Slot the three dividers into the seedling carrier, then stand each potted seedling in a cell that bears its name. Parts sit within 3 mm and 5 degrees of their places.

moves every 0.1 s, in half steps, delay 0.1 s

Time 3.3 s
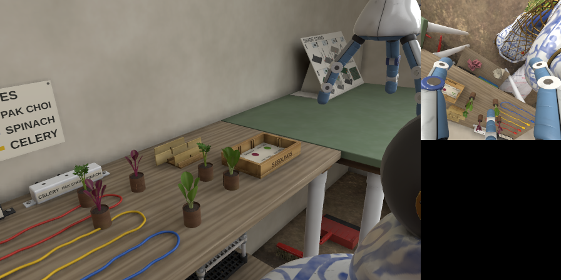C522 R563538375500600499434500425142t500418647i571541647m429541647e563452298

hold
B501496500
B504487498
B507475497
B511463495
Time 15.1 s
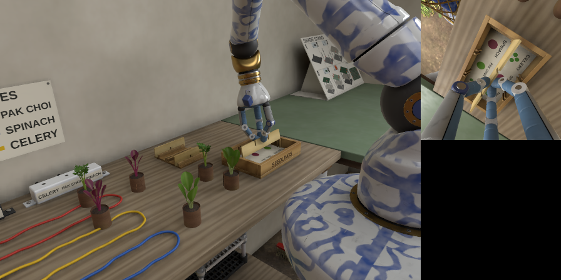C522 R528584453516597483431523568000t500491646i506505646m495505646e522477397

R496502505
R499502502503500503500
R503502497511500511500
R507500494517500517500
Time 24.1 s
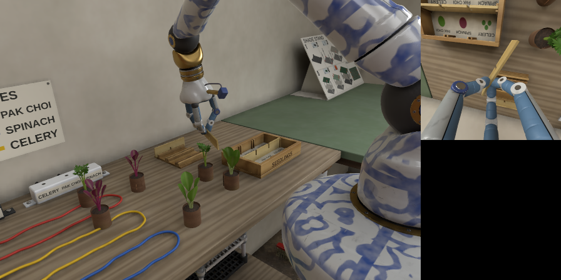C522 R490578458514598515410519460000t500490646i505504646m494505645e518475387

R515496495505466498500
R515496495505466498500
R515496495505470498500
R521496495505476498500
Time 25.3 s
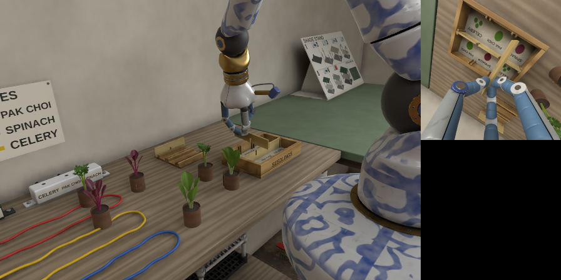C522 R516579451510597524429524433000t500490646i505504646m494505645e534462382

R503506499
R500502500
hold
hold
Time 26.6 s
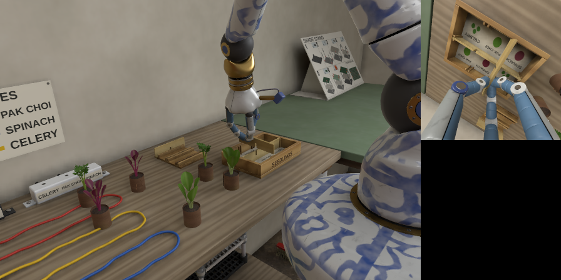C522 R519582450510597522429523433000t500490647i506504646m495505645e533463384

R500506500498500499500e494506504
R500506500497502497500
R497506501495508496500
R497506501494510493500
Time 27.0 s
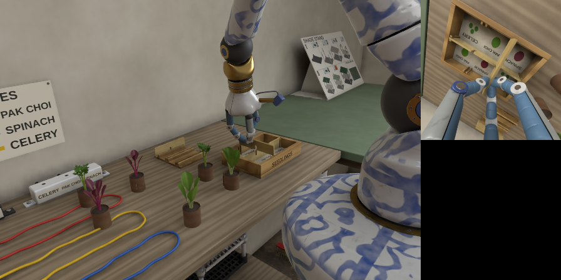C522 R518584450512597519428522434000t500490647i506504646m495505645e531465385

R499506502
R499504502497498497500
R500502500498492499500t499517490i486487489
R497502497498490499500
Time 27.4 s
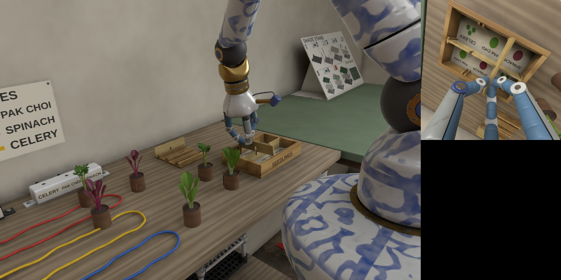C522 R518585450516597516428522435000t500490647i506504646m495505645e529466386

R496500494500490500500
R498500495498490499500
R500502500492494505500
R504504506486500510500
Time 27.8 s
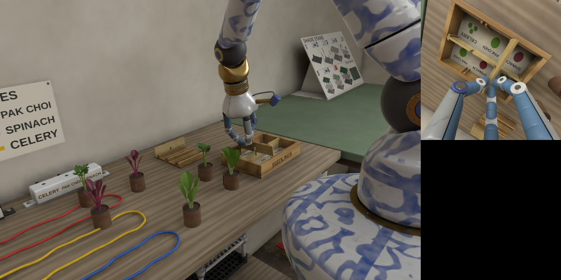C522 R517585449514598515433521429000t500490647i506504646m495504645e531466387

R507504509482504513500
R509506510482504514500
R509506510484504513500
hold
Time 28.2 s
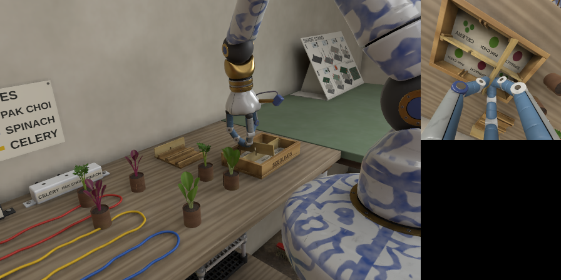C522 R518587451505600503430506429000t500490647i506504646m495505645e536467395

R502502501497502503500
R502500501
R502500501
R500502500t499518490i487486489
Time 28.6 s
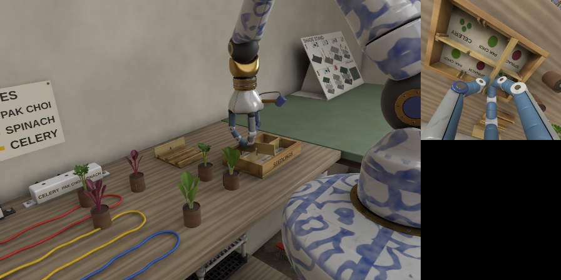C522 R519587451503600500429502430000t500490647i506504646m495505645e537467396

R500506500
R500508500
R500508500
hold
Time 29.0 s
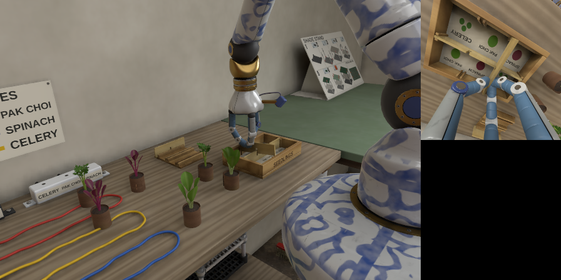C522 R519587451503600500429502430000t500490646i506504646m495505645e536467396

R497508501
R497508503
hold
R499510504
R499512502
R499500502
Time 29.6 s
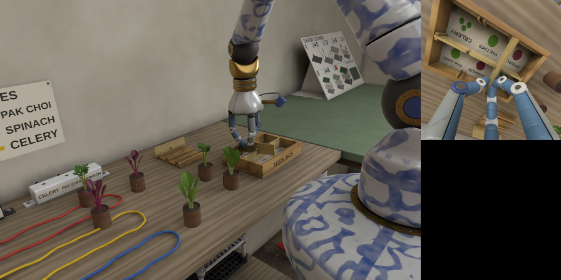C522 R519587451503600500429502430000t500490646i506504646m496505644e536468397

R499500504
hold
hold
hold
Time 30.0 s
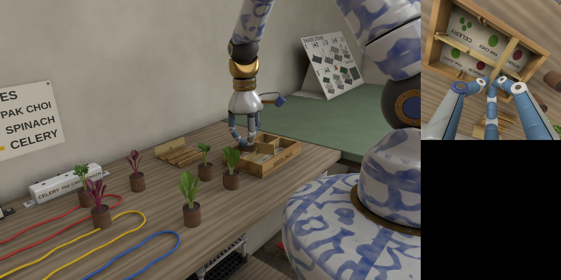C522 R519587452503600500429502430000t500490647i506504646m496505644e536468397

hold
R497502501
R495502502502502501500
R493504502504504501500
R496506500503504503500
R497510501
R498510499500500500500
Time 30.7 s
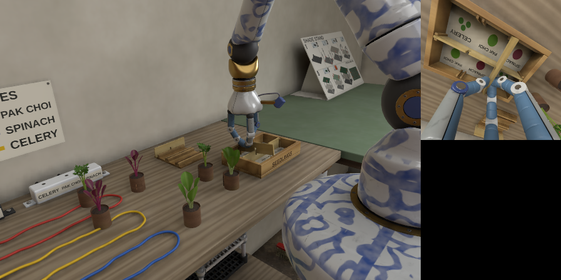C522 R518587452502600502427503432000t500490647i506504646m496505644e536467396

Rt499518489i487487490
R501510498
R503510497
R503510497
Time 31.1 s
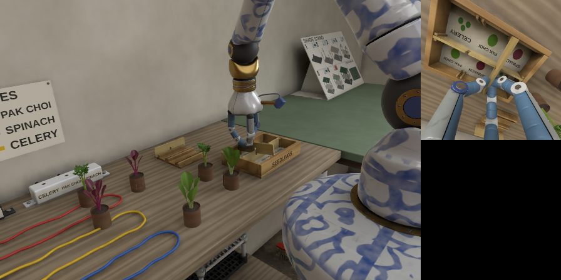C522 R518588452502600502427503432000t500490646i506504646m496505644e536467396

R503510499
hold
R499512502
R497512503
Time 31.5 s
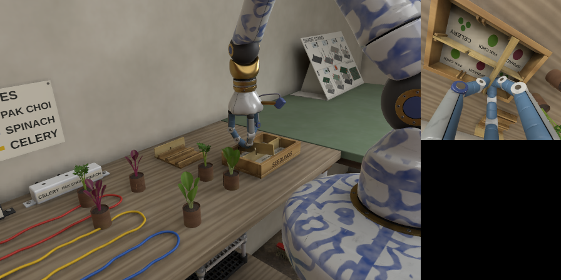C522 R518588452502600502427503432000t500490646i506504646m496505644e536467396

R500500500
hold
hold
hold
hold
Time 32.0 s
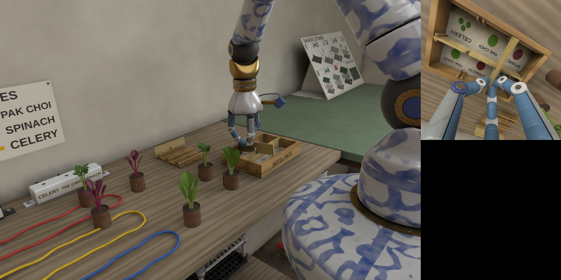C522 R518587452502600502427503432000t500491646i507504646m496505644e536467396

hold
R500490500
R500480500
R500476500
R500478500
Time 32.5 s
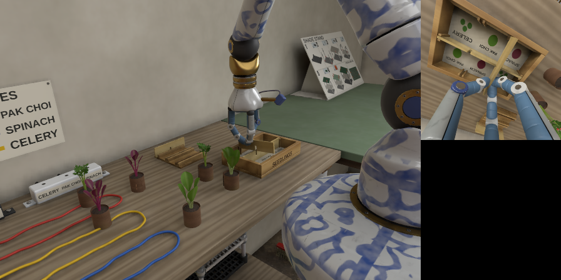C522 R518584452502600502427503432000t500490646i507504646m496505644e538466395

hold
R500496500
hold
hold
hold
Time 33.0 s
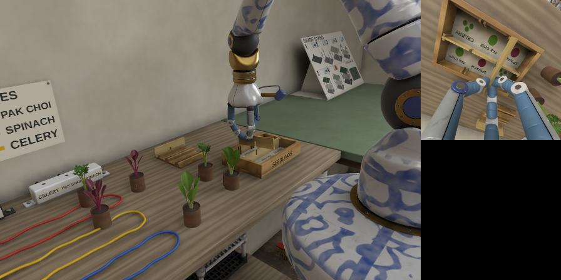C522 R518583452502600502427503432000t500490646i507504646m496505644e538465394

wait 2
R501498498509502499500
R500496494522504498500
R500492489532504499500
R499492487535504498500
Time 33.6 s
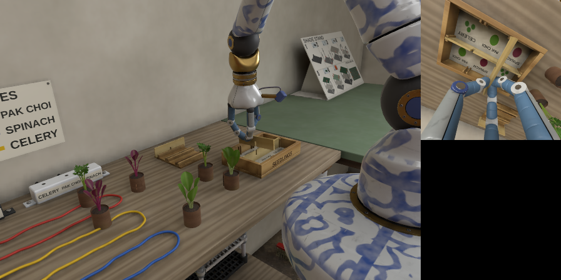C522 R518582451503599516426513434000t500490646i507504646m496505644e538462388

R500494489527504497500
R498496495513502499500
hold
Rt499517490i486487490
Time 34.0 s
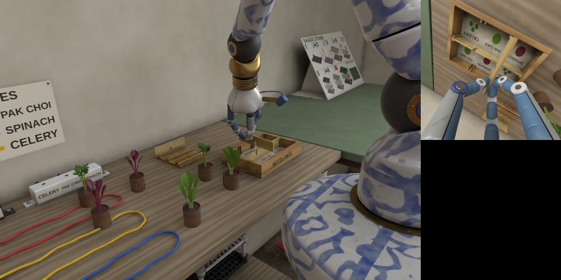C522 R518581450504596528425521438000t500490646i507504646m496505644e536461381

hold
hold
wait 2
R500502500
R502508501501500503500
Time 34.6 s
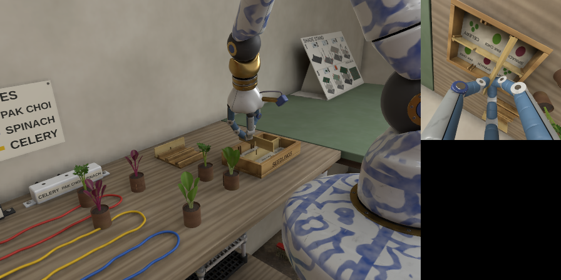C522 R518581450504596528425522438000t500490646i507504646m496505644e536461381

R502510501
R500510500
R498510499
R501508498500502500500
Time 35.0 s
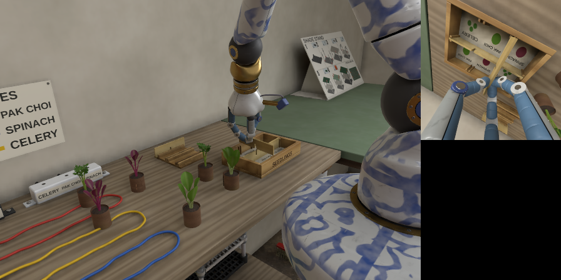C522 R518583450503596528425521438000t500490646i507504646m496505644e536461382

R503506499498502499500
R500506500495506496500
R497508503492512493500
R497508503492508493500t499517490i485488489
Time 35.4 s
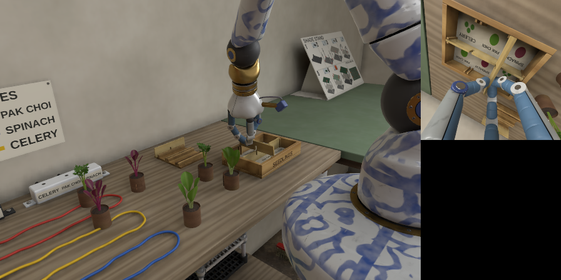C522 R518585450506596526423521440000t500490646i507504646m496505644e534462383

R497506501495500496500
R498504499499494497500
R499504497499490497500t499517490i481489486
R498504495498488499500t499517490
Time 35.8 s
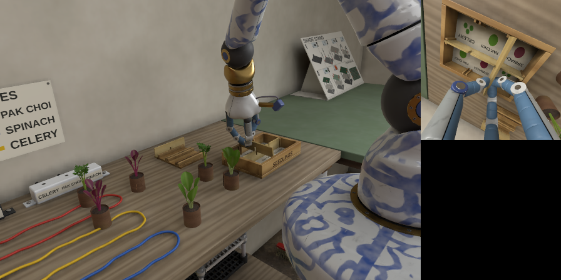C522 R518585450510597523424522438000t500490646i506504646m496505644e532464385

R496504494500488500500t499517490
R499504497495492502500t499517490
R503504503486496508500t499517490
R507504509483502511500t499517490
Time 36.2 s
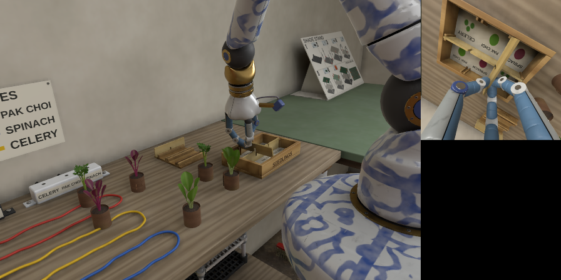C522 R518586450507598520428519433000t500491646i506504646m496505644e533464386

R507506509482504513500t499517490
R507506509484506515500t499517490
R508504507488506510500t499517490
R503500503494502504500t499517490
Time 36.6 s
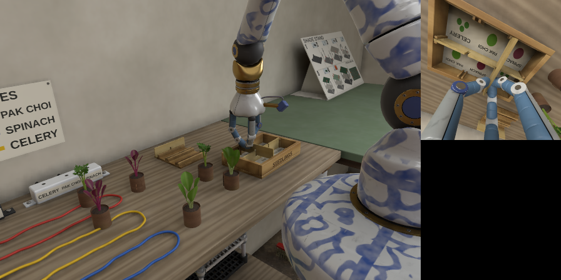C522 R519587451498600508424504435000t500491646i506505646m496505644e539465394

R500498500499500502500t499517490
Rt499517490
Rt499517490
R500502500502500501500t499517490
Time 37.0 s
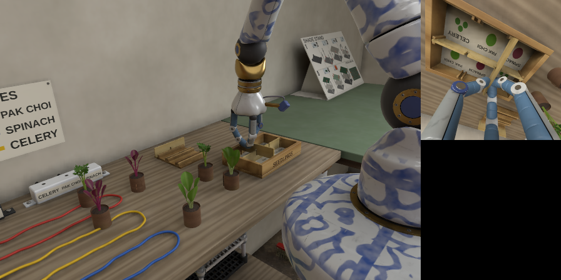C522 R519587451497600507424502435000t500491646i506504646m496505644e541465395

R500506500504500501500t499517490
R500506500t499517490
R500504500502500501500t499517490
R498502499t499517490
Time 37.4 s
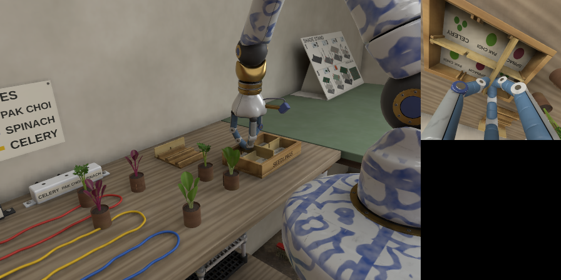C522 R519588451496600509424503435000t500491646i506505646m496505644e541465395

R497500501t499517490
R497500503t499517490
R499502504t499517490
R500504500t499517490
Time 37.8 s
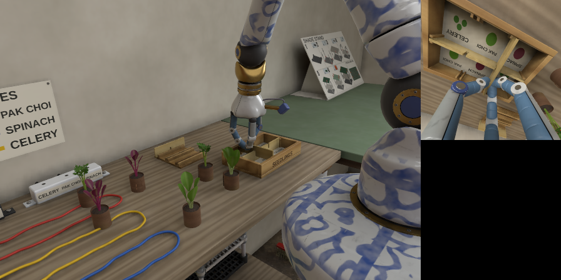C522 R518589452496600509424503435000t500491646i506504646m496505644e540465396

R503506499t499517490
R503508499t499517490
R501510498t499517490
R501512498t499517490
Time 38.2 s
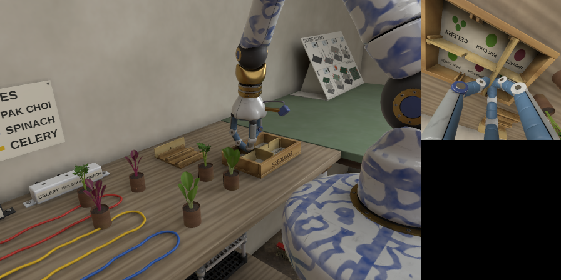C522 R519590451496600509424503435000t500491646i506504646m496505644e540466396

R500512500t499517490
R500508500t499517490
Rt499517490
Rt499517490i482488486
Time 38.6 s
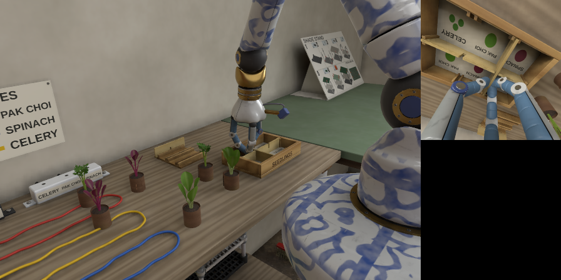C522 R519592451496600509424503435000t500490646i506504646m495505645e539466397

Rt499517490
Rt499516491i483489487m514489489
Rt500508496i491494494m507495495
R501502498t500499500i501500500m501500500
Rm499500500
R501500498t500499500i502501500m499501500
Rt500499500i502501500m499501500
R502498501t500497499i504502500m498501499
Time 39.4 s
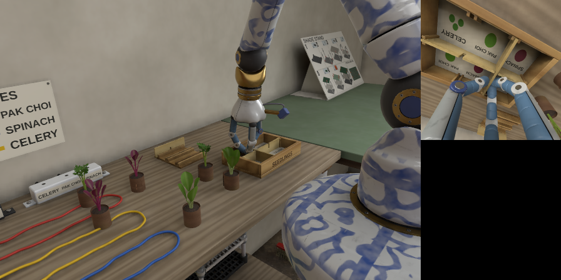C522 R519592451496600509424503435004t500488647i506505646m493507645e540466397

R502490501t500492499i511505500m494502500
R500480500t500494500i512505500m493502501
R498466499500504500500i509504501m493502502
R497452501500508500500i503501501e503484469
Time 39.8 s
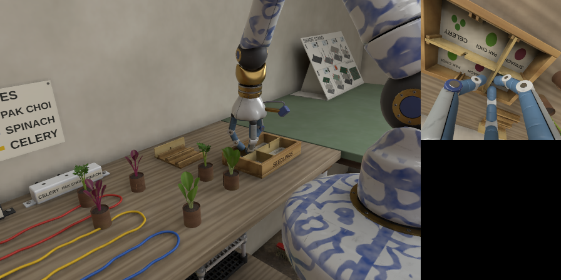C522 R519589451496600509424503435019t500481646i516510646m487509646e541464395

R490454505498516499500i499500500e493488472
R475462510498528499500e483498483
R464476516498534499500i499499500
R459486519498536499500
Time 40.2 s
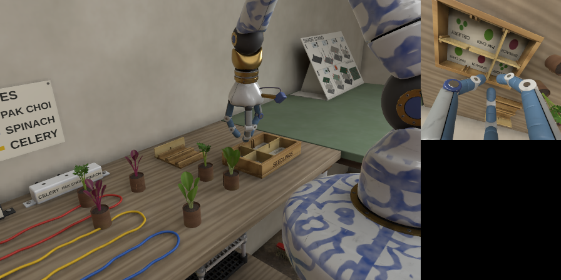C522 R515580453498600509415503448022t500481647i517510646m484510647e538464390

R456492520498536499500
R456496520497536501500
R456500520497536501500
R456502520497536501500
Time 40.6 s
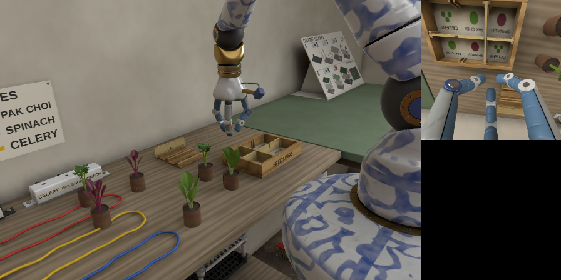C522 R506578457501600507404502473022t500481647i517509647m484510647e530468392

R454502521497536501500
R456502520497536501500
R458502521497534501500
R458504521499534502500
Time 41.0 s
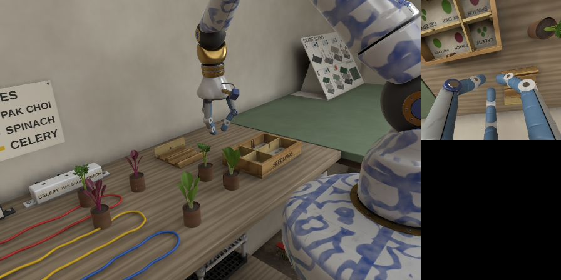C522 R497579461502600505400502497022t500481647i517509647m484510647e524473394

R456504520499536502500
R456504520497536501500
R456504520499536504500
R456504520499536504500
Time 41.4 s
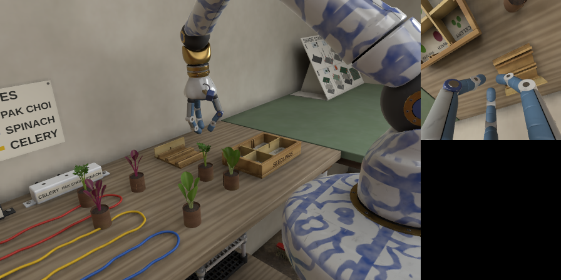C522 R488579465503600503403502524022t500481647i517509647m484510647e518481398

R458506521499536502500
R458506521499536502500
R456508520499536504500
R458508521499536504500
